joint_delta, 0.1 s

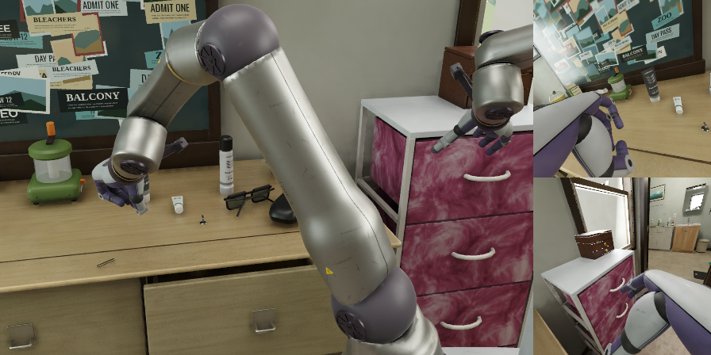R joints -43 21 109 104 -61 -25, 472 -39 227, 57 32 -75, 50 -86 1, 106, tips 16 -12 136, 28 115 137, 5 116 138, -18 116 134. L joints 45 7 107 40 5 -40, 382 618 123, 33 -5 -94, -66 -73 -19, 3, tips 17 -32 113, 25 -68 114, 6 -36 99, -11 -31 89. Camera -608 361 604, 92 -1 -39, 0 -100 1

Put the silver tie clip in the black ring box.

R500500499501499499500 L547571435359576616499t500501499i500502499m500500499r500500499
